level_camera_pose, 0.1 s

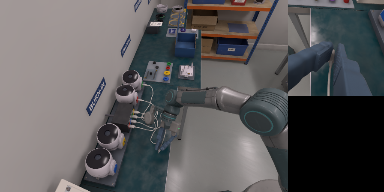R 26 784 363, -35 67 -66, -86 5 51, 7. Base. Camera 866, -4 75 66, 100 6 0
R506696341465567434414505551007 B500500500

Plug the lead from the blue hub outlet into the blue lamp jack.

R503693338462583460427499568000
